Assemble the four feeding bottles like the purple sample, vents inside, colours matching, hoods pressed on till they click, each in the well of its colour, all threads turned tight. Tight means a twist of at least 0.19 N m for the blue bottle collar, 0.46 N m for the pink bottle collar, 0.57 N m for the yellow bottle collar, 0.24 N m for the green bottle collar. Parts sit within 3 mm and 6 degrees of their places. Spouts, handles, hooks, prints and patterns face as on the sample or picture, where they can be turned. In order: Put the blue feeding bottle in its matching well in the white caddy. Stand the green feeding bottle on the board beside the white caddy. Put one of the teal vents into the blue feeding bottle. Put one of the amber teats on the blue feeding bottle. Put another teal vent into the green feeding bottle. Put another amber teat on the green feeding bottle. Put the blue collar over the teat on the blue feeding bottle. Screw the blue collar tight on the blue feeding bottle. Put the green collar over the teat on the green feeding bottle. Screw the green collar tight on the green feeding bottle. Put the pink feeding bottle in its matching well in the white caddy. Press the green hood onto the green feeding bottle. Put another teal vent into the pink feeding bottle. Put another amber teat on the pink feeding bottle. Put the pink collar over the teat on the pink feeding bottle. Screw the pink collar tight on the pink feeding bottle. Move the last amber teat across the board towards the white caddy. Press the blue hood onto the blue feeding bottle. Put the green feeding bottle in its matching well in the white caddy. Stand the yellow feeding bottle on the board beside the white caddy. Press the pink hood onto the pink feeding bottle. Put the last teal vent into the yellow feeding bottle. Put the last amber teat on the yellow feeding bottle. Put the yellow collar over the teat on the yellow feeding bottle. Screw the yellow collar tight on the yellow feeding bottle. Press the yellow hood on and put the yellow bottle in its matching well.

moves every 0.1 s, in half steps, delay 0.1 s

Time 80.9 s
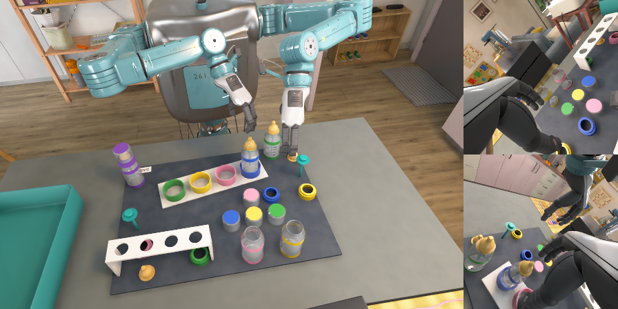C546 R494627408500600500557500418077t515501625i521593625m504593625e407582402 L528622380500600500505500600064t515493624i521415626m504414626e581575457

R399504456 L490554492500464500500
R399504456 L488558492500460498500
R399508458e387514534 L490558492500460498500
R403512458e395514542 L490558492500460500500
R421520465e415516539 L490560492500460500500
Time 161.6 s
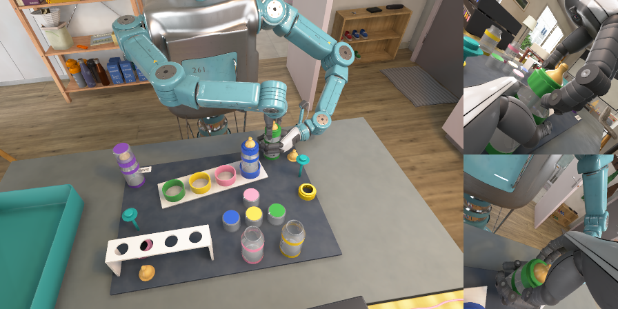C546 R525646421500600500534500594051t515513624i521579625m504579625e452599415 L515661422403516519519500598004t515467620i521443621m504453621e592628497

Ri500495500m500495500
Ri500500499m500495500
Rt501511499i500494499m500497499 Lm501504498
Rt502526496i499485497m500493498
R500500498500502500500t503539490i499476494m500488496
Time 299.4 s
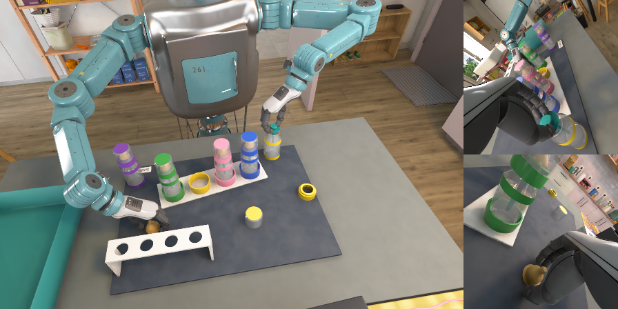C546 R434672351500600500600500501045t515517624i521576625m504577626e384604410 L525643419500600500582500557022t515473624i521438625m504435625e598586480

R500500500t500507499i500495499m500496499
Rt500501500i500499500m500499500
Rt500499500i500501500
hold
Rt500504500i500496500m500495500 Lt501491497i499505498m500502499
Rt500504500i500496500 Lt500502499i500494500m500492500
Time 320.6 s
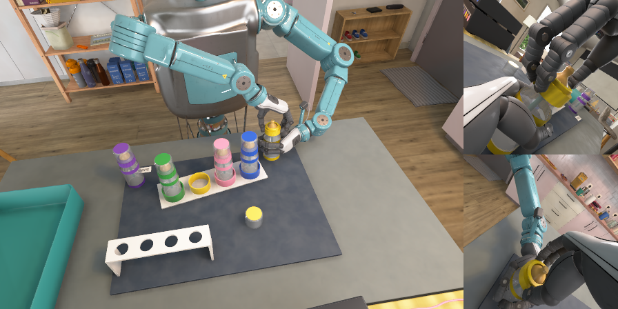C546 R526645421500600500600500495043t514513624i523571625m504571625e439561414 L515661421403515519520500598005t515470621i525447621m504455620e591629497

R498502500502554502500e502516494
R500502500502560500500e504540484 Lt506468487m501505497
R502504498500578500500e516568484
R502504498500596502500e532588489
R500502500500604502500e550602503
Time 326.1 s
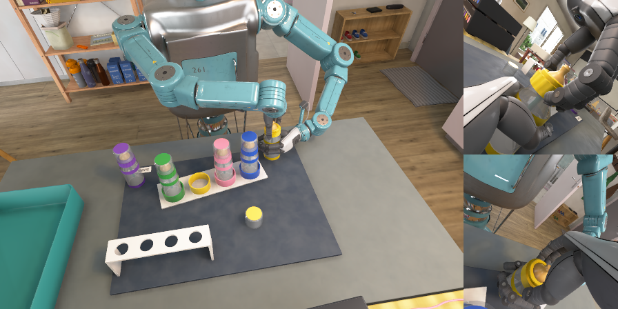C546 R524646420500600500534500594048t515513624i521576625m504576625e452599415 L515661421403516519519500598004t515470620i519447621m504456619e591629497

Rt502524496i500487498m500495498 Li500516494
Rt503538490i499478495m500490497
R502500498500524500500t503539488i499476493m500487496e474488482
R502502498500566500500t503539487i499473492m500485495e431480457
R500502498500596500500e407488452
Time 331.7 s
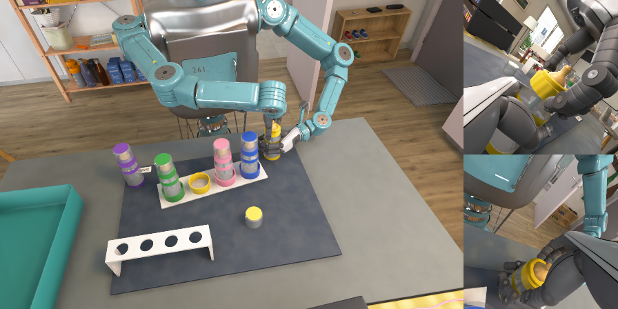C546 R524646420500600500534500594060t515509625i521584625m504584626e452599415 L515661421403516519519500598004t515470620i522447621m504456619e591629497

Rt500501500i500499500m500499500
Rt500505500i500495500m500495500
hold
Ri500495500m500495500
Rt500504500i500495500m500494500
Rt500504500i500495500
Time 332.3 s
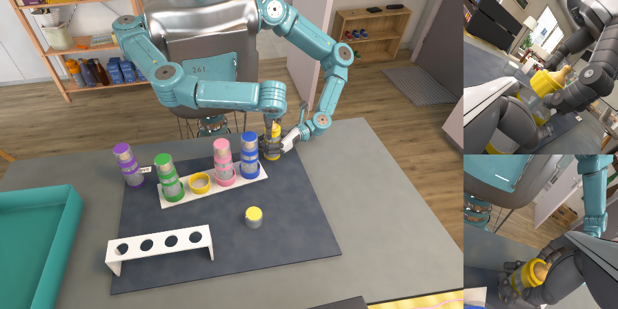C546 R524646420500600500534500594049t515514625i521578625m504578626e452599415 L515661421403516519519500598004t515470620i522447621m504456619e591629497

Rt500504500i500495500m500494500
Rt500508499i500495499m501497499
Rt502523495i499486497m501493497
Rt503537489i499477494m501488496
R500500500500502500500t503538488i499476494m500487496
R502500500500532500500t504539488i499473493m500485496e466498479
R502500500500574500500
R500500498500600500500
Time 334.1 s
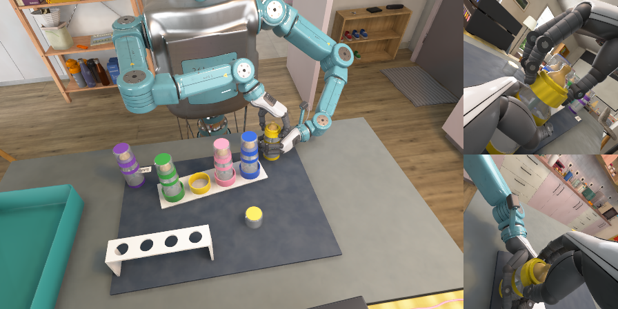C546 R525647420500600500579500439043t515516625i521575625m504574625e439597408 L515661421403515519519500598004t515470620i522447621m504456619e591630497

R500500496500612502500e585500545
R500500496500610502500e585496551
R498500498500590502500
R498502500500550500500
hold
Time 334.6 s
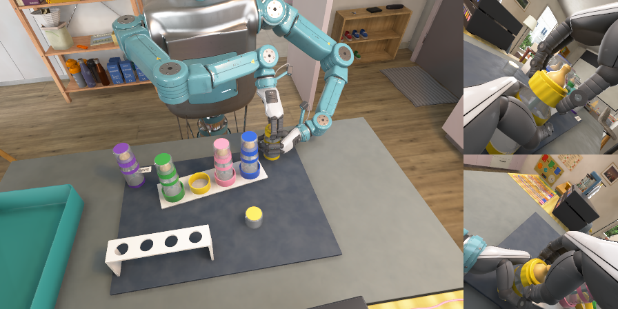C546 R525647420500600500503500400043t515516625i521575625m504574625e456598418 L515661421403515519520499598004t516470620i522447621m504456619e591629497

hold
R500500498502500502500 Lt504467486m501506497
hold
hold
Rt503533491i500480495m501490497 Li498515494m500502499
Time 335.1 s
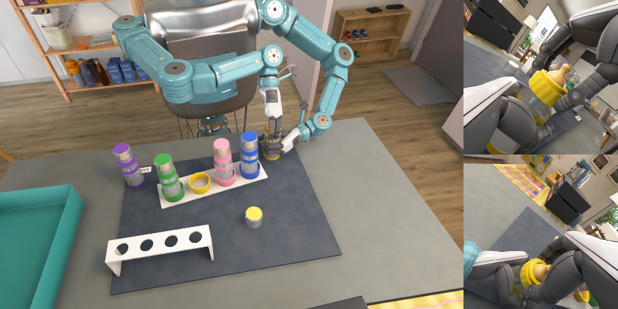C546 R525647420500600500500500400043t515516625i521574625m504574625e457598418 L515661421403515519520499598003t516469620i522447621m505457619e591629497

Rt501513498i500492499m500496499
Rt500499500i500501500m500501500
Ri499502500 Li495516493
Rt499500500i499503500m500503500
Rt500500499i500503500m500503500
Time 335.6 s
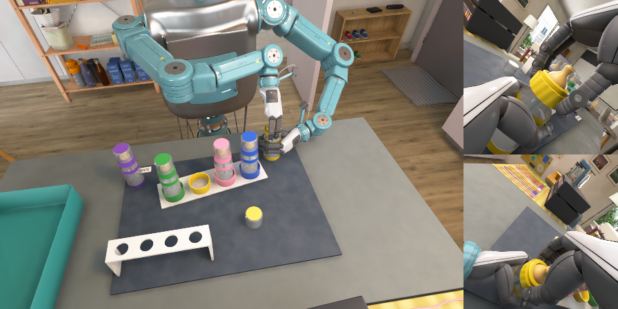C546 R525647419500600500500500400048t515512625i521576625m504575625e457598418 L515661421403515519520499598003t515469620i521447621m505455619e591629497

Rt500496499i500505500m500506500 Lt506468487i501513496
Rt501493499i500509500m500509500 Lt507467486
Rt500495500i500507500m500507500
Rt500499500i500503500 Lt505467486i500516494m500503499
R500500500500494500500
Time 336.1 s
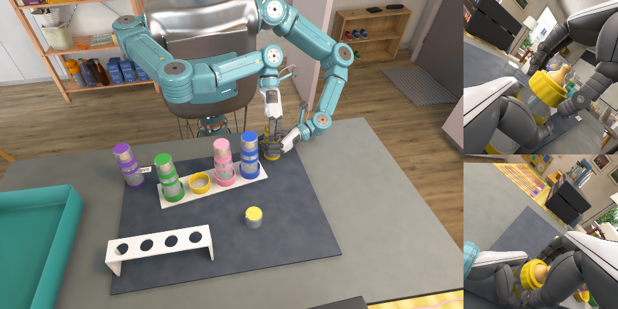C546 R525647419500600500500500400062t515507624i521585625m504584625e457598418 L515661421403516519519500598004t517469620i520445622m505456619e591629497

R502500500500460500500t500502500
R502500502500418500500e439482457 Li501516494m500504498
R500500502500396500500
R498500502500390500500
R500500502502388500500
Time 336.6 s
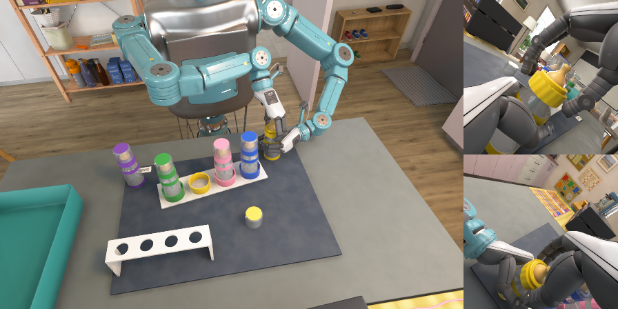C546 R525647420499600500555500416060t515509624i521584625m504584625e442596410 L515661421403516519519500598004t516469620i521446622m506456619e591629497

R500500502502390500500e427494471 Lt504468487m499505497
R500500502502398498500
R500498502502406498500e464484489
R500498502502410498500 Lm500505496
R500498500500414498500
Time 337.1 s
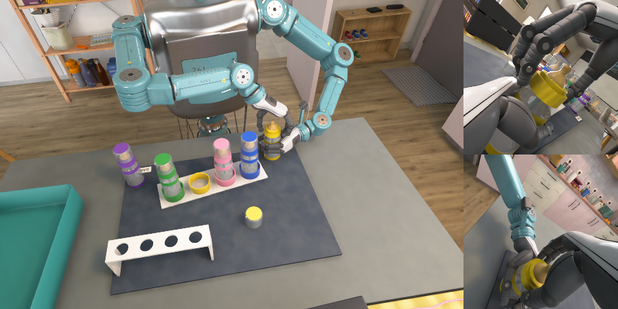C546 R525647420499600500600501493060t515509624i521584625m504584625e430594405 L515661421403515519519500598003t516469620i520445622m505457619e591629497

R500500500500414500500
R500502500500410500500
R498502502500404500500
R498500502500396500500e577508533
R498500500500392500500
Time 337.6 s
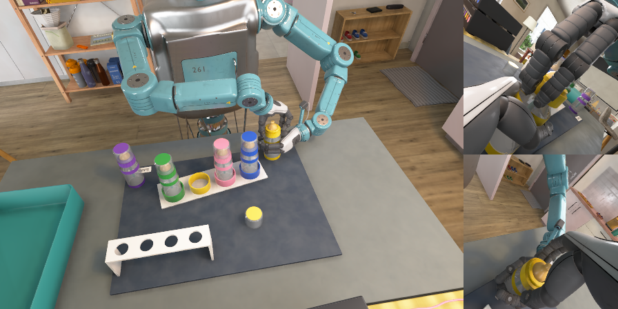C546 R525647420499600500573500568060t515509624i521584625m504584625e441600410 L515661421403516519519500598003t516469620i520445622m505458617e591629497

R500498500500416498500
R500498502500460498500 Lt504468488m500505497
R498500500498490500500
hold
hold
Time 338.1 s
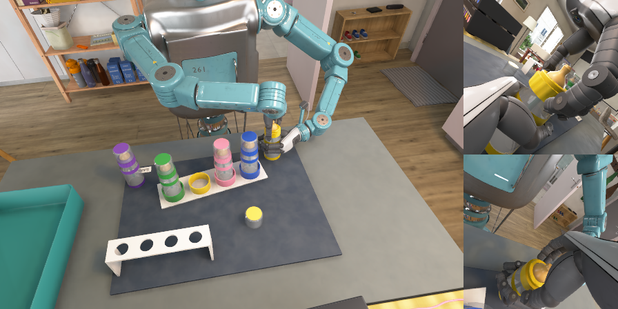C546 R524647421500600501534499594060t515509624i521584625m504584625e452599415 L515661421403516519519500598003t516470620i520445622m505458617e591629497

hold
Rt500502500i500499500m501500500
Rt500506500i500495500m501495500
Li499515494m500506496
Rt500506500i500495500m500495500
Rt500504500i500495500m500495500
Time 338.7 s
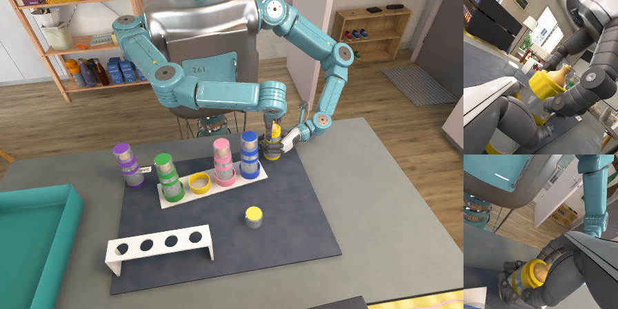C546 R524647421500600500534500594052t515513624i521580625m504580625e452599415 L515661421403516519519500598003t516470620i519446622m505458616e591629497

Rt500499500i500495500m500495500 Lt504468488i501514495
Ri500495500m500495500
Ri500501500m500495500
Rt501509500i500496500m500498500
Rt502525496i500487497m500495498
Rt503538490i500477494m500490496
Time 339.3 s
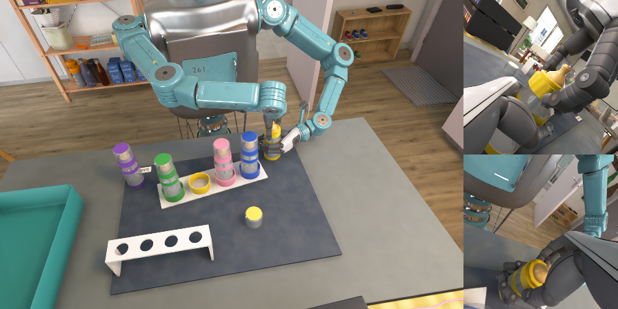C546 R524647421500600500534500594047t515513624i521576625m504575625e452599415 L515661421403516519519500598003t516470620i519445622m505459616e591629497

R502500498500526500500t503539488i499476493m500488496
R502500500500568500500t503540488i499474493m500486496e431500459
R502500498500596500500t504539488 Lt503468488m500506496
R500500498500604500500
R502500500500600500500
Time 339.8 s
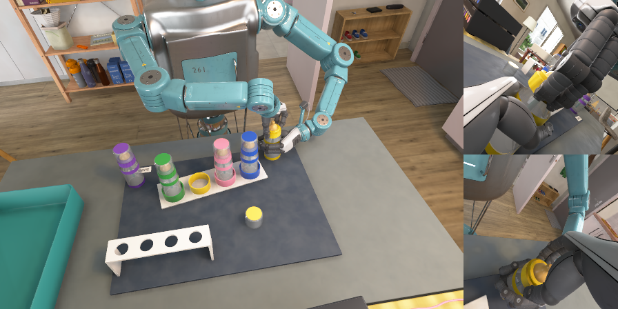C546 R525647420499600500575501566043t514516624i521575625m504574625e437598408 L515661421403515519519500598003t515470620i519445622m505459616e591629497

R502500498500592498500e458452483
R500500498500586498500e476458490
R500500500500584500500e490500496
R500502498500588502500e504544504
R502500496500594500500
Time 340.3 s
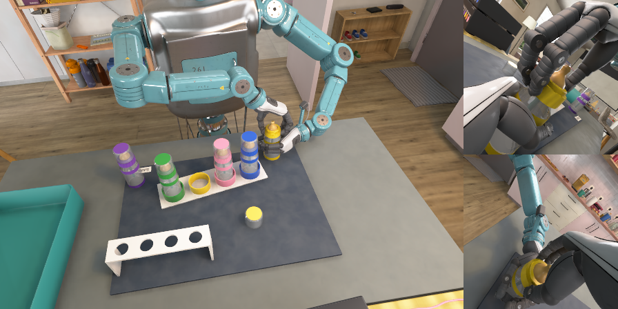C546 R525647421500600500600500492043t514516624i521574625m504574625e431595405 L515661421403515519519500598003t515470620i519445622m505459616e591629497

R502500496500602500500
R502500498500608502500
R500500498500610502500
R500500498500586500500 Lt502469489m500506496
R500500500500544500500t506540487
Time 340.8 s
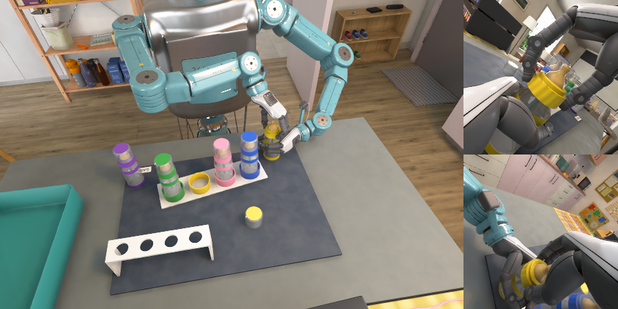C546 R525647420500600500555500416043t514516624i521574625m504574625e445599411 L515661421403515519519500598003t515470620i519445622m505459616e591629497

hold
hold
R500500500
Rt504531492i499481495m500490497
Rt501511499i500493499m500497499
Rt500499500i500501500m500501500
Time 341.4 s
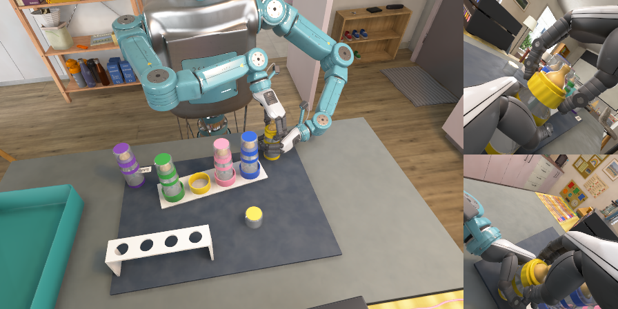C546 R525647420501600500545499411044t515515624i521575625m504574625e446600412 L515661421403515519519500598003t515470621i519446622m505459616e591629497

Rt500499500i500501500m500501500
Rt500499500i500502500m500502500
R500500500t500499500i500502500m500502500
Rt500495499i500506500m500506500
Rt501493499i500509500m500508500 Lt503468488m500507495
Rt501496500i500506500
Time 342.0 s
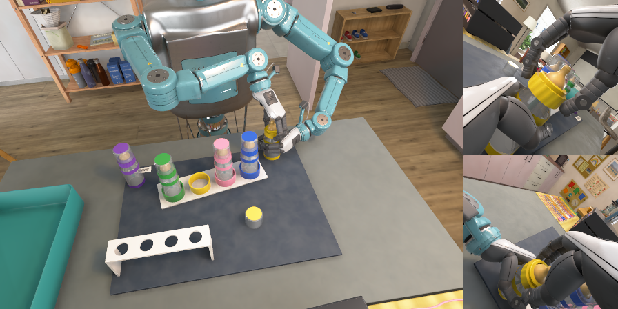C546 R525647420500600500545500411057t514509624i522582625m504581625e446600412 L515661421403515519519500598003t514470620i519446622m505459615e591629497

Rt501499500
R500500500500492500500t500502500
R500500500500456500500t500502500
R500502500500414500500e437490469
R500500500500392500500
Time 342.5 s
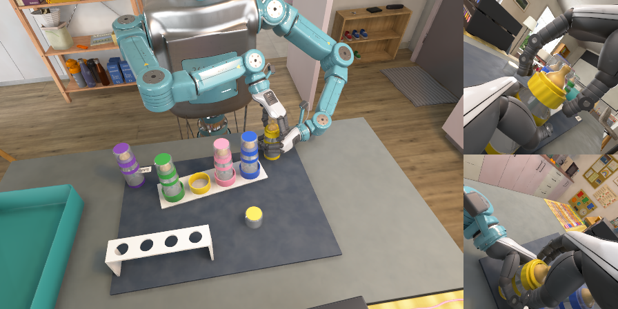C546 R525647420500600500570500429060t515509624i522584625m504584625e440599409 L515661421403515519519500598003t515470620i519446622m505459615e591629497

R498500502500388500500
R500498502500396500500e456490485
R500498500502404498500e476486490
R500498498502410498500
R500500498500412498500
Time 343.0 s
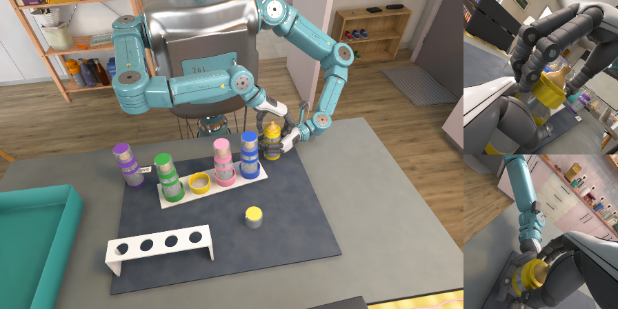C546 R525647420500600500599500511060t515509624i522584625m504584625e430597405 L515661421403516519519500598003t515470620i519446622m505459615e591629497

R500500500500416500500
R500500502502444500500
R500498502502476498500
hold
R500500500
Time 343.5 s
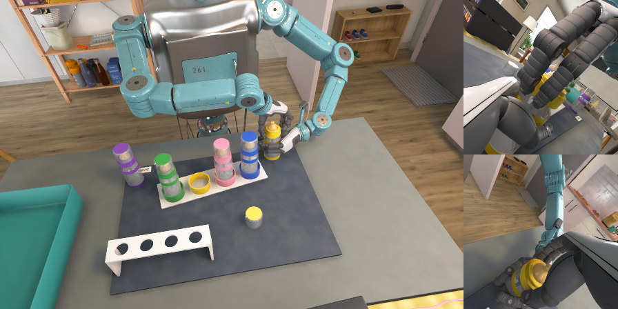C546 R525647421501600501586499550060t515509624i522584625m504584625e434601407 L515661421403516519519500598003t514470620i519446622m505459615e591629497

hold
Rt500506500i500495500m500495500
hold
Ri500495500m500495500
Rt500499500i500495500m500495500
Ri500495500m500495500
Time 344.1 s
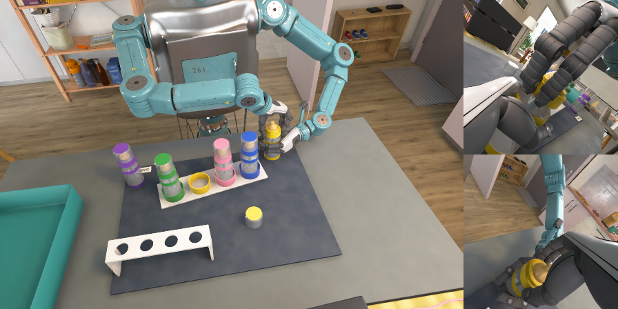C546 R525647421500600501587499550051t515513624i522579625m504579625e434601407 L515661421403515519519500598003t514470620i519446622m505459615e591629497

Ri500495500m500495500
Ri500495500m500495500
Ri499500500m500495500
Rt500506500i499497500m500499500
Rt501522497i499488497m501495498 Lt502469488
Rt502536492i499478494m501490497
Rt503539489i499475492m501487495
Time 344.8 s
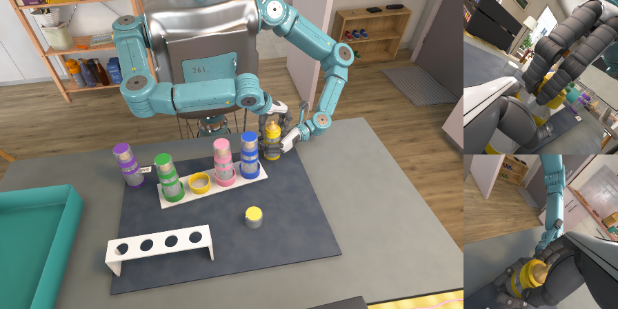C546 R525647421501600501587499550045t515514624i521574625m504574625e434601407 L515661421403516519519500598003t514470620i519446622m505459615e591629497

R500500498498516502500t503540488i499474492m500485495
R500502498498550502500
R500502498500576500500
R500502498500588500500e482498494
R500502498500592500500
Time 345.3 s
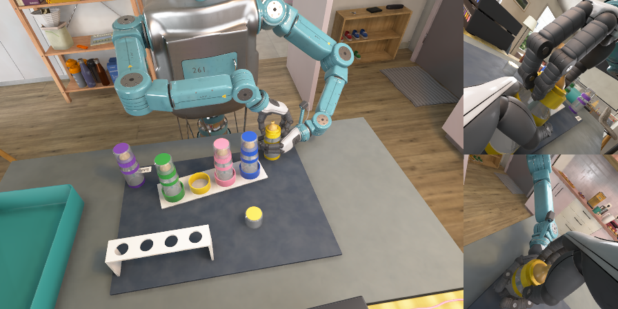C546 R525647421500600500599500514043t515515624i520573625m503573625e430598406 L515661421403515519519500598003t514470620i519446622m505459615e591629497

R502502496500596500500
R500500494500598502500
R500500494500600502500t512539488m500483495
R498500492498592502500
R496500492498560502500t521539489
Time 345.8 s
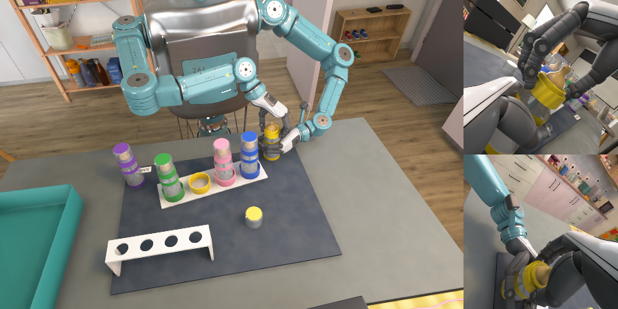C546 R526647421501600501578500437041t500516622i523570625m504575625e439600409 L514661421404515521522499598003t514470620i519445622m505459615e591629496

R496500492t525539489i497478493
Rt528539489
Rt529540488
Rt527539489 Lt502471490i501515494
Rt514519498i497490497m500492498 Lt501486497i501507498m500503498
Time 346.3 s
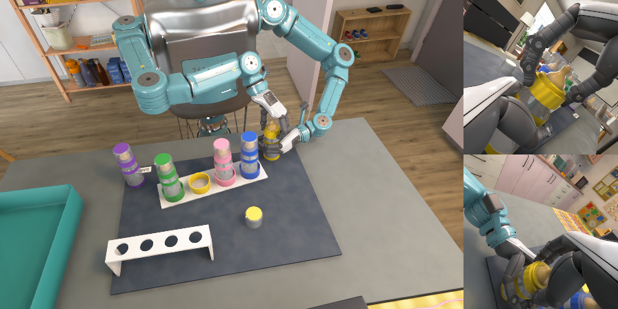C546 R526647421502600500567499426041t501516623i524569625m504575625e441600409 L514661421404515523523499597003t514470620i519445622m505459615e591629495

Rt498500500i499500500m500501500 Lt501500500i500499500m500499500
Rt498499499i500501500 Lt500501500
Rt499499500i500502500m500502500 Li499499500m500499500
R496500496500506502500t500499500i500502500m500502500 Lt499500500i499500500m500498500
R498500500t500498500i500502500m500504500 Lt500501500i500497500m500494502
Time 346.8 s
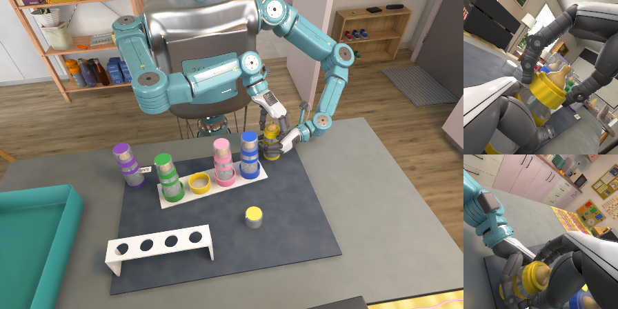C546 R525647420501600500565499424046t499514622i525573625m504576625e441600409 L515661421403516520520500598010t514474621i519442622m505457616e591629497

Rt507494501i498509500m500508500 Lt500509502i501487502m500478506
Rt511493501i498514500m500510500 Lt501517502i501477502m500468508
Rt512495502i497512500m500507500 Lt501525502i502469501m499466507
Rt509499501i498505500m500502500 Lt501518502i502480501m499475504
Rt506501501 Lt500508501i501493501
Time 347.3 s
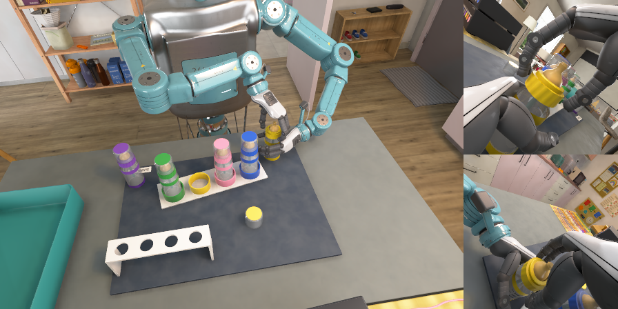C546 R525647420500600500564500423064t510507624i522586625m504587625e441600410 L515661421403516519519500598061t515494624i520414625m505423624e591629497

Lm500494500
R500492500 L508496498500500496500t500498500i500503500e500500506
R500476500 L520490496498500492500m500499500e504494510
R500450498t501500500 L536482495498500484500e512480512
R500424496500504502500e504442498 L548474493496500474500t500498500e520466514
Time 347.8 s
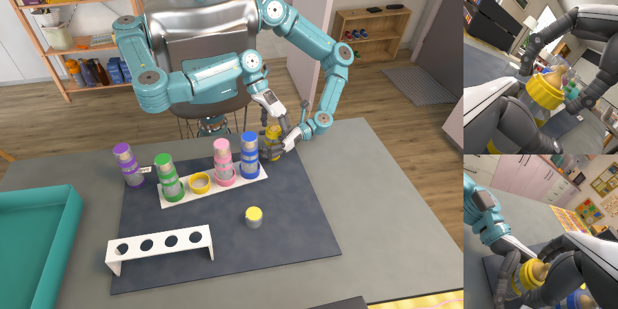C546 R525644420500600500564500423063t514508625i521586625m504586625e441597409 L518660421404520519519500598070t515498624i521413625m504413625e592628499

R494416476500508502500e494418496 L550468491493500468500t500497500e524458514
R487422448500510500500e480428492 L542466493493500466500t500496500e526450510
R479446420500512500500e466460487 L534466493493500464500e526444504
R474474402500512500500e460488485 L532466491493500462500e522444500
R472494394500510500500e458504485 L530460495495500462500
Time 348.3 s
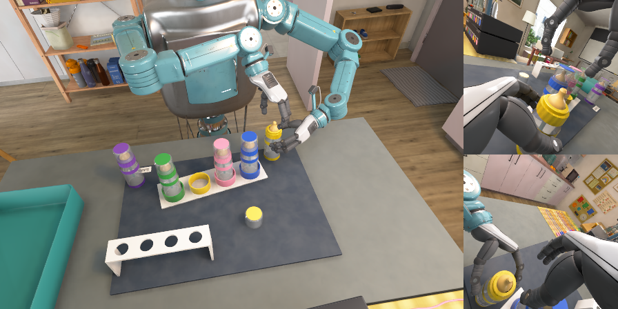C546 R522626408500600500558500418063t515508625i521586625m504586625e436583407 L529653418414548516519500598066t515494624i521413625m504413625e599615501

R472502394500510500500e460508487 L524454498495498464500
R472506394500510500500e468506491 L526452502495498464500
R474506394500510500500 L534452503495498464500
R474506394498508500500 L542454507495496464500
R472508394498508500500 L546458509495496464500
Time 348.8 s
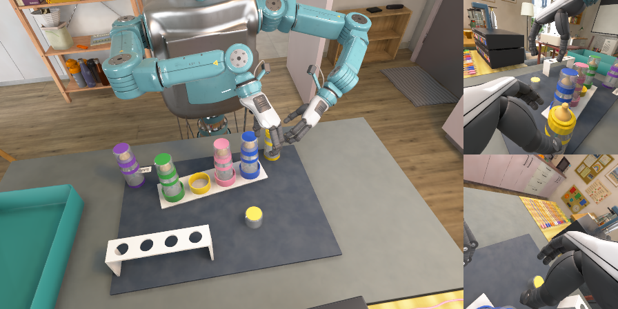C546 R514626380500600501550501414063t515508625i521586625m504586625e428585405 L538642418434574512517499599066t515494624i521413625m504413625e602602503

R472518398498510500500 L550458509495496462500
R474534402498512500500 L550460507495496462500
R481558424500512500500 L550460507495498464500
R489584452500512500500e508536504 L550462509495498464500
R496600478498510500500 L550460509495496464500
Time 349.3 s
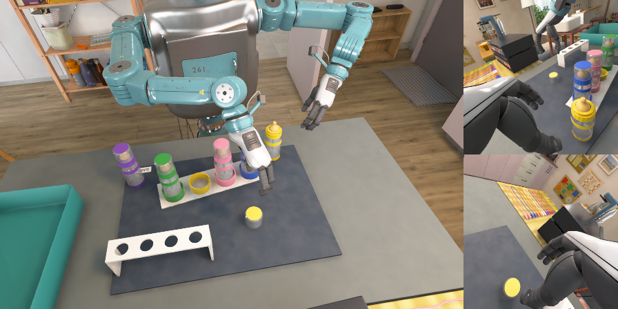C546 R508636357500600501542501409063t515508625i521586625m504586625e429592405 L552632420462592506513499599066t515494624i521413625m504413625e603595508

R498602492498510498500 L550462509497496464500
R500586500498508498500 L548462507497498464500
R500560502500506500500 L546466507497498464500
R502532500 L540472507495498470500
R502512500 L528480506498498480500
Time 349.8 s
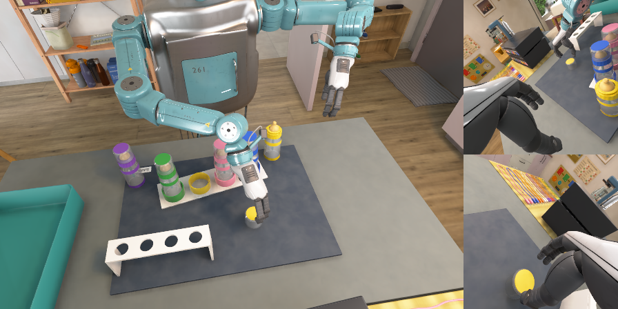C546 R507657355500600501535501406063t515508625i521586625m504586625e431602406 L566622422493600501510500600066t515494624i521413625m504413625e603591509

L514488502500498490500
L504496500500500496500
hold
hold
R500502500 L500500500
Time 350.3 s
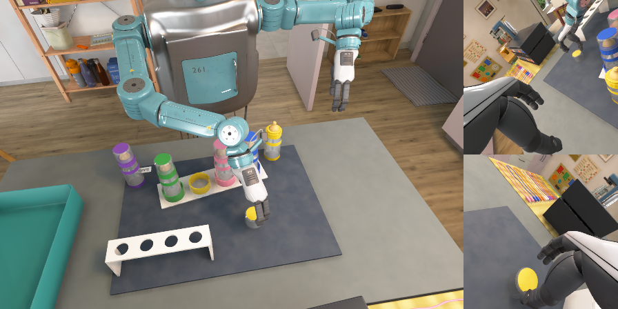C546 R507658355500600501535501406063t515508625i521586625m504586625e431602407 L569620422500600500509500600066t515494624i521413625m504413625e603591509

R498512500
R498524500498500500500
R498538500
R500546500
R500540502e506514506
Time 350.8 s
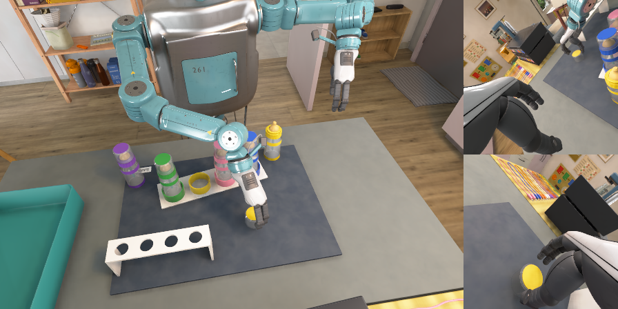C546 R507665355500600500535500406063t515508625i521586625m504586625e432606407 L569620422500600500509500600066t515494624i521413625m504413625e603591509

R500526500
R500512500
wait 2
R500500500
hold
Rt500504500i500495500m500495500
hold
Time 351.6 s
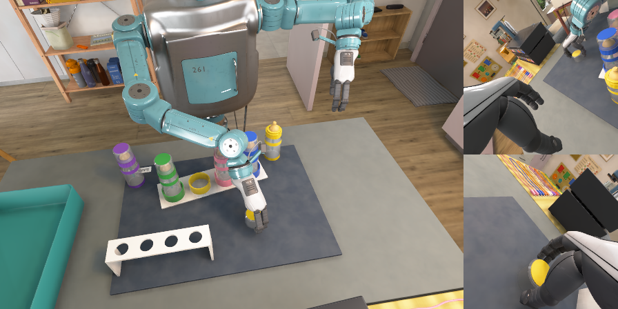C546 R507669355500600500535500406062t515508625i521586625m504586625e433607408 L569620422500600500509500600066t515494624i521413625m504413625e603591509

Rt500504500i500495500m500495500
Rt500504500i500495500m500495500
Rt500504500i500495500m500495500
Rt500504500i500495500m500495500
Rt500504500i500495500m500495500
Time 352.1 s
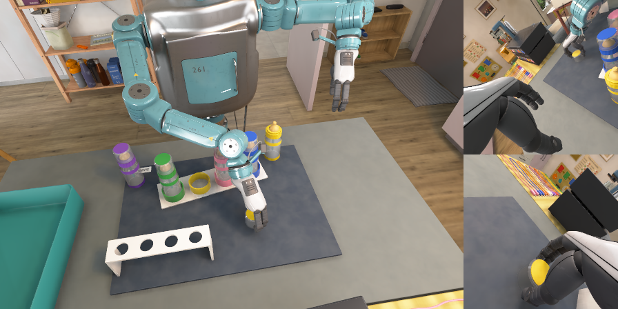C546 R507669355500600500535500406048t515514625i521577625m504577626e433607408 L569620422500600500509500600066t515494624i521413625m504413625e603591509

Rt500499500i500495500m500495500
Rt500507499m500498499
Rt501523496i499488498m500494498
Rt503538489i499480494m500490496
Rt504539488i499477493m500488496
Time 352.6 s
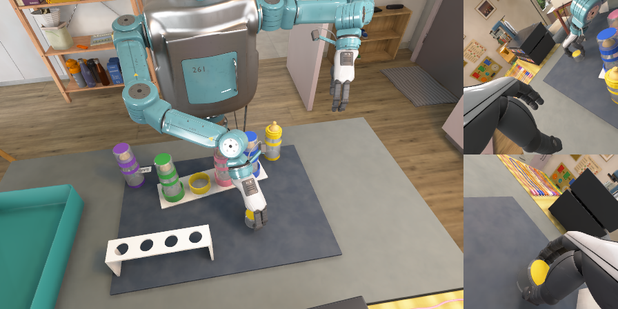C546 R507669355500600500535500406043t515516624i521574625m504575625e433607408 L569620422500600500509500600066t515494624i521413625m504413625e603591509

R500490500t504539487i499474492m501485496
R500474500
R500446500500496500500m501485496
R500416500500492500500
R500394500500488500500
